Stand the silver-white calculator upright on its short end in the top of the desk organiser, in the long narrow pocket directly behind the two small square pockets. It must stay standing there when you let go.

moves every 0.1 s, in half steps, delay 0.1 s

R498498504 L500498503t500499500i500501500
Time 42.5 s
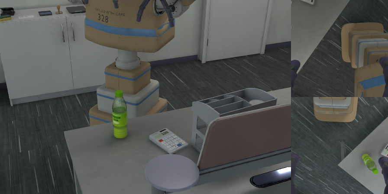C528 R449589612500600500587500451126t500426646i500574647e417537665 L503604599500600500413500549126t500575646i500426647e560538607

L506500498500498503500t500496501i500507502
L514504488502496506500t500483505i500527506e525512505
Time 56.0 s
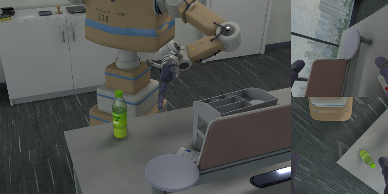C528 R445583612505600497586494449126t500426646i500574647e412537663 L511639511493525403463589526117t500567646i500434647e574615585

L495526488522472510500e460542487
L497526487522472510500e456560498
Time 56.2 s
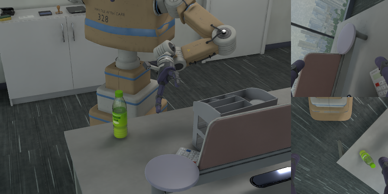C528 R445583612505600497586494449126t500426646i500574647e412537664 L511642509501533405456585529117t500567646i500434647e570617582

L502530487525474510500e448568500
L504532486525476510500e440564501
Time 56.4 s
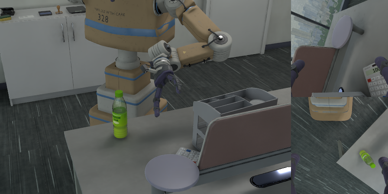C528 R445583612505600497586494449126t500426646i500574647e412537664 L511646507510541409449580531117t500567646i500434647e565623581

L504534483525476510500e436560502
L507534481524476513500
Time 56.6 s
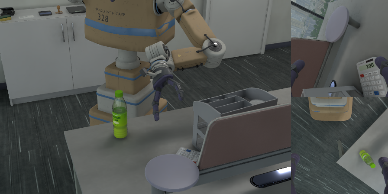C528 R445583612505600497586494449126t500426646i500574647e412537664 L512650505516550415443575534117t500567646i500434647e559630581

L510536481524478513500
L512536480524480513500
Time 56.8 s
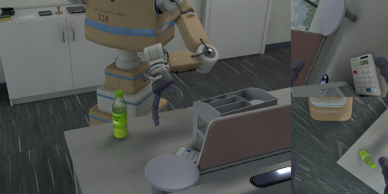C528 R445583612505600497586494449126t500426646i500574647e412537664 L513655503520560422436568536117t500567646i500434647e552636582

L513538478526482515500
L516540479527484516500
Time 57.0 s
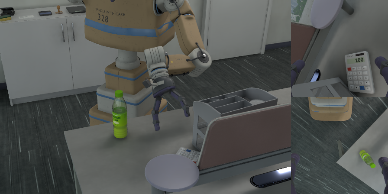C528 R445583612505600497586494449126t500426646i500574647e412537664 L515660501522568430430560538117t500567646i500434646e545641583

L519540479527486516500
L520542477528488518500
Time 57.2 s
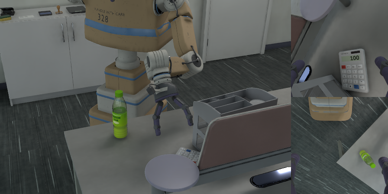C528 R445583612505600497586494449126t500426646i500574647e412537664 L517665498521577440424551540117t500567646i500434646e537644583

L522542479528490521500
L523542481527494522500
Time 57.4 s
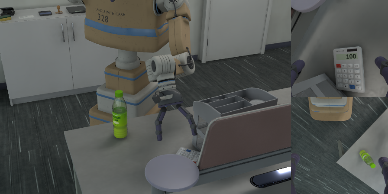C528 R445583612505600497586494449126t500426646i500574647e412537664 L519671496517585450419541542117t500567646i500434646e529644582

L524544482525496523500
L524542485522496523500
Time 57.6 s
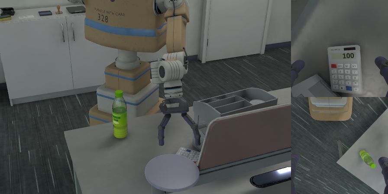C528 R445583612505600497586494449126t500426646i500574647e412537664 L522679494508592462414525544117t500567646i500434646e521639579

L524542488522496523500
L520536493518494521500
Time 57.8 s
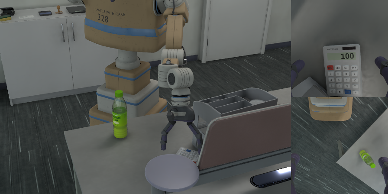C528 R445583612505600497586494449126t500426646i500574647e412537664 L524683493502595469412516545117t500567646i500434646e520636577

L516530500513494518500
L511520504508496512500
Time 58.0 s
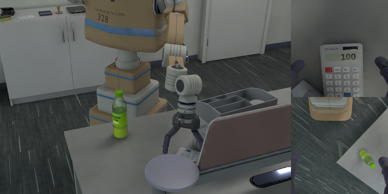C528 R445583612505600497586494449126t500426646i500574647e412537664 L525688492494597476410506543117t500567646i500434646e521630573

L507510505504496507500
hold
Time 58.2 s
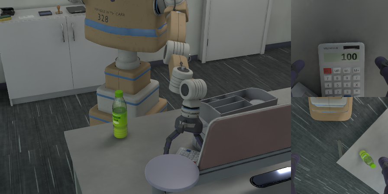C528 R445583612505600497586494449126t500426646i500574647e412537664 L526690492490597478409500542117t500567646i500434646e523626571

hold
L500494506500500500500
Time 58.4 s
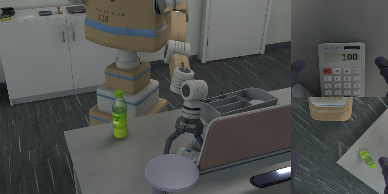C528 R445583612505600497586494449126t500426646i500574647e412537664 L526690492490597478409500542117t500567646i500434646e523626571

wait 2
L501496504
Lt500496500i500504500
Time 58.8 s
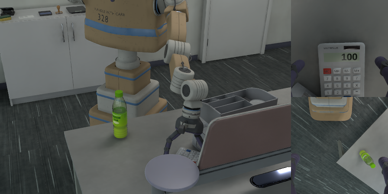C528 R445583612505600497586494449126t500426646i500574647e412537664 L526690492490597479409500542117t500567646i500434646e523626571

L500498506t500494500i500505500
L499502508499502498500i500505500
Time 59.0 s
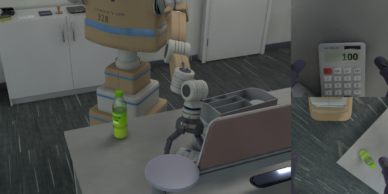C528 R445583612505600497586494449126t500426646i500574647e412537664 L526690492490597478409500542112t500565646i500436647e523626571

L499506508i500503500
L500506506500502500500t500499500
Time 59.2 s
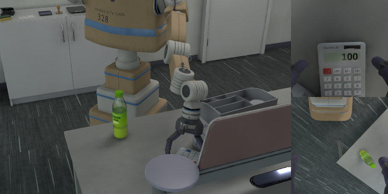C528 R445583612505600497586494449126t500426646i500574647e412537664 L526692492490597478409500542106t500561646i500439647e523626571

L500506506t500497501i500510502
L500506506t500501500i500501500
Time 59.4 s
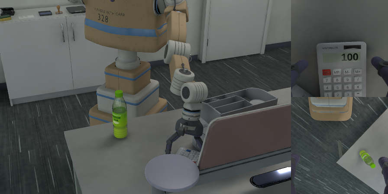C528 R445583612505600497586494449126t500426646i500574647e412537664 L526693492490597479410500543103t500560647i500441647e523626571

L500506506t500501500
L500506506t500501499
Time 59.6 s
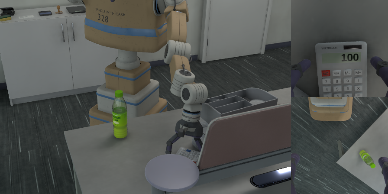C528 R445583612505600497586494449126t500426646i500574647e412537664 L526694492490597479410500543102t500561647i500442647e524626571

L500506506
L500504506
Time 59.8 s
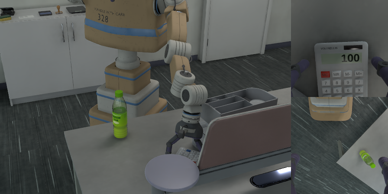C528 R445583612505600497586494449126t500426646i500574647e412537664 L526695493490597479410500543103t500561646i500441647e524626571

L500506506
L500506506
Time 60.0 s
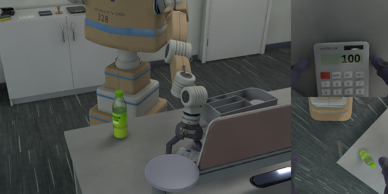C528 R445583612505600497586494449126t500426646i500574647e412537664 L526696492490597479410500543103t500561646i500441647e524626571

L500504506
L500504506
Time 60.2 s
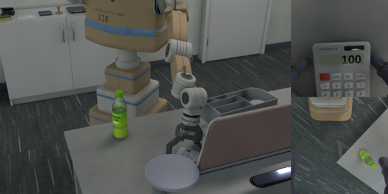C528 R445583612505600497586494449126t500426646i500574647e412537664 L526697492490597478410500543103t500561646i500441646e525625571

L500494506
hold
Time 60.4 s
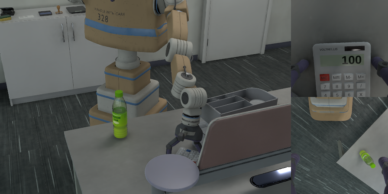C528 R445583612505600497586494449126t500426646i500574647e412537664 L526697492490597478410501543104t500561646i500441646e525625570

hold
hold
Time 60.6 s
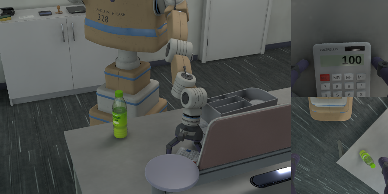C528 R445583612505600497586494449126t500426646i500574647e412537664 L526697492490597479410500543104t500561646i500440646e525625570

hold
hold
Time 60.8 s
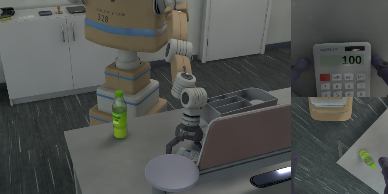C528 R445583612505600497586494449126t500426646i500574647e412537664 L526697492490597479410500543104t500561646i500440646e525625570

Lt500491500i500508500
Lt500486500i500513500
Li500513500
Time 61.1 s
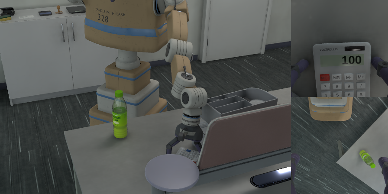C528 R445583612505600497586494449126t500426646i500574647e412537664 L526697492490597479410500543097t500556646i500443646e525625570

Lt500504500i500513500
Lt500501501i500509501
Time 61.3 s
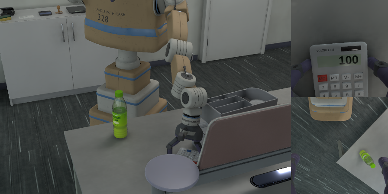C528 R445583612505600497586494449126t500426646i500574647e412537664 L526697492490597479410500543086t500551646i500448646e525625570

Lt500488501i500524499
Lt500472499i500535495
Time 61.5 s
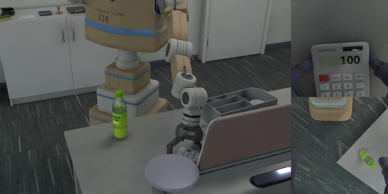C528 R445583612505600497586494449126t500426646i500574647e412537664 L526697492490597478410500543087t500556646i500452646e525625570

Lt500470498i500537493
L498494507t500467495i500542490
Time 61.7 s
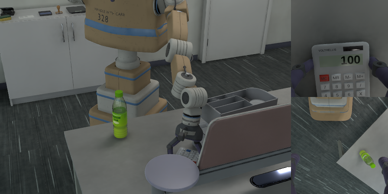C528 R445583612505600497586494449126t500426646i500574647e412537664 L526697492490597478410500543083t500552647i500453647e525625570

L495488507
L490478506497498500500t500469496
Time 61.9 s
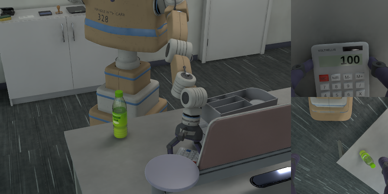C528 R445583612505600497586494449126t500426646i500574647e412537664 L526697492490597479410500543082t500552646i500452646e524625571

L481464506494498500500t500470496i500543490
L475456505494498500500
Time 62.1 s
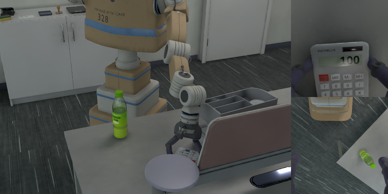C528 R445583612505600497586494449126t500426646i500574647e412537664 L525695492490597477409501542082t500551646i500452646e523627571

L479456503494496500500
L486462502496496501500
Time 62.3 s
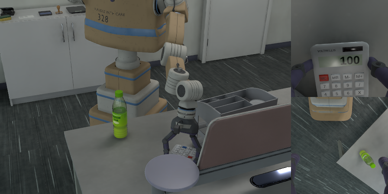C528 R445583612505600497586494449126t500426646i500574647e412537664 L522690492490596475409502541082t500552646i500453646e520629573

L491474502
hold
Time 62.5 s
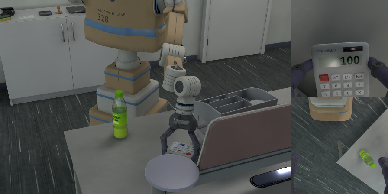C528 R445583612505600497586494449126t500426646i500574647e412537664 L521687492490596473408502540082t500552646i500453646e519630574

hold
L501494504
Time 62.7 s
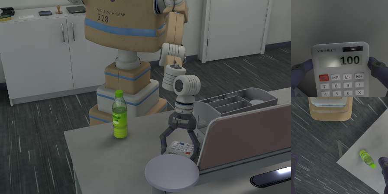C528 R445583612505600497586494449126t500426646i500574647e412537664 L520687492490596473408502540082t500552646i500453646e519630574

L501490504
L497480503499500498500
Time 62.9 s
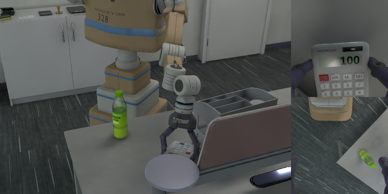C528 R445583612505600497586494449126t500426646i500574647e412537664 L521686492490596473408502540082t500552646i500453646e519630573

L493468498496498498500
L488452495487494500500
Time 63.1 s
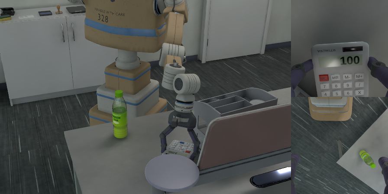C528 R445583612505600497586494449126t500426646i500574647e412537664 L520685491491596473408503540082t500552646i500453646e519630573

L486438493479492503500
L486430496473490502500
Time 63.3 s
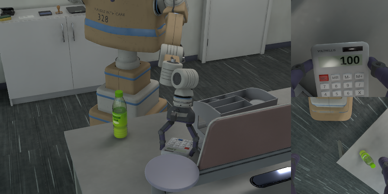C528 R445583612505600497586494449126t500426646i500574647e412537664 L518677490491593464407505537082t500552646i500453646e517633575

L489424496470488502500
L490422498469488503500
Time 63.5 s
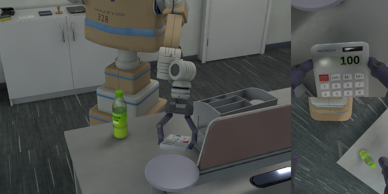C528 R445583612505600497586494449126t500426646i500574647e412537664 L517669489492588453405508531082t500552646i500453646e516636578

L493424501469488503500
L496424501467486502500
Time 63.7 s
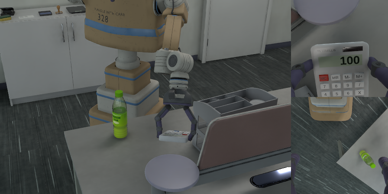C528 R445583612505600497586494449126t500426646i500574647e412537664 L516661488493581442404511526082t500552646i500453646e516639580

L500426503469486503500
L504426507469488503500
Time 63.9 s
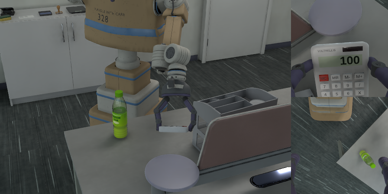C528 R445583612505600497586494449126t500426646i500574647e412537664 L516655488495576435403512521082t500552646i500453646e516641581

L508428509467488502500
L512430511467488502500
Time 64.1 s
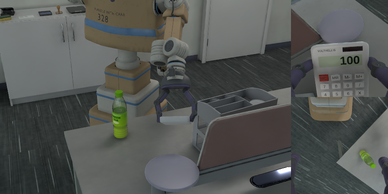C528 R445583612505600497586494449126t500426646i500574647e412537664 L517647488498567426402513515082t500552646i500453646e517643582

L516428515466486503500
L520430520469486503500
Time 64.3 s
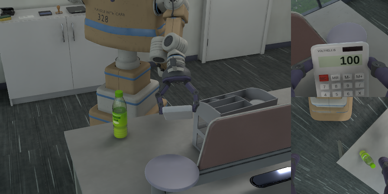C528 R445583612505600497586494449126t500426646i500574647e412537664 L519639489501557418401514508082t500552646i500453646e518645584

L525432523469486503500
L530434529467486502500
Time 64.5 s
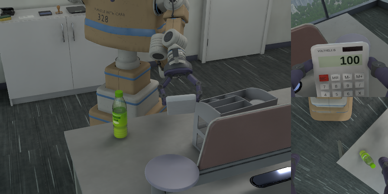C528 R445583612505600497586494449126t500426646i500574647e412537664 L521632491505546411401513501082t500552646i500453646e519647586

L534440534469484500500
L542444537469482500500
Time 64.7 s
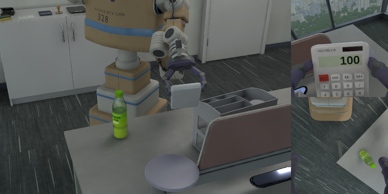C528 R445583612505600497586494449126t500426646i500574647e412537664 L526624495511532406401512492082t500552646i500453646e521650589

L548452541469482500500
L552464545470482499500
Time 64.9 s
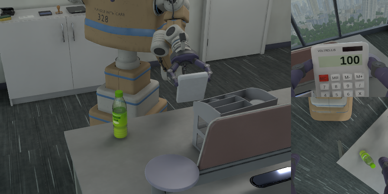C528 R445583612505600497586494449126t500426646i500574647e412537664 L532618499517521404402510484082t500552646i500453646e523653593

L556472550472482498500
L560484552471482496500
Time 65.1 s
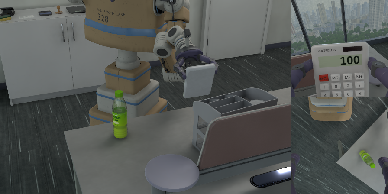C528 R445583612505600497586494449126t500426646i500574647e412537664 L537616503522513403403509479082t500552646i500453646e524655595

L562496555471482496500
L562508557472482498500e566532580
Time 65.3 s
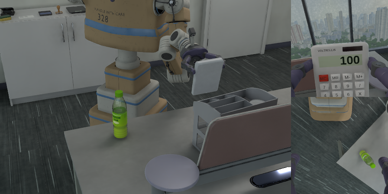C528 R445583612505600497586494449126t500426646i500574647e412537664 L545615510530500405405507470082t500552646i500453646e532662607

L560516554473482496500e563522580
L552520545478484495500
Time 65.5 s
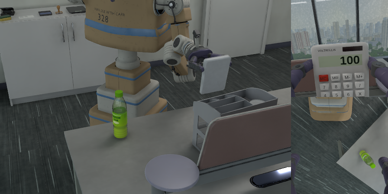C528 R445583612505600497586494449126t500426646i500574647e412537663 L551616514535493407407505464082t500552646i500453646e536663611

L540520537483488496500
L526516525490492498500
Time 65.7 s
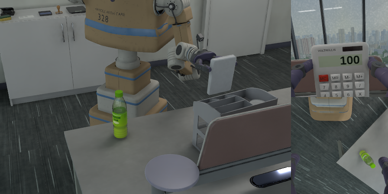C528 R445583612505600497586494449126t500426646i500574647e412537663 L556619519540485409409503459082t500552646i500453646e542665620

L517508517494496500500
L508502509497498500500
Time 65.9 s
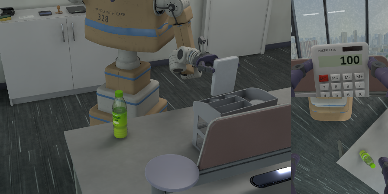C528 R445583612505600497586494449126t500426646i500574647e412537663 L559620521542482411410503457082t500552646i500453646e545666625

hold
hold
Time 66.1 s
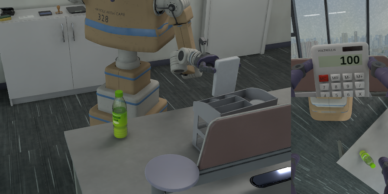C528 R445583612505600497586494449126t500426646i500574647e412537663 L559621522542481411410502457082t500552646i500453646e545666626

hold
L498504504497498500500
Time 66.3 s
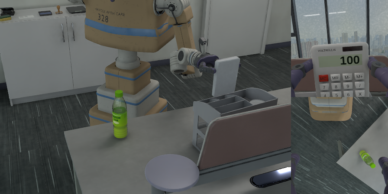C528 R445583612505600497586494449126t500426646i500574647e412537663 L559621522542481411410502457082t500552646i500453646e545666626

L498516504496498498500
L497530505493500498500
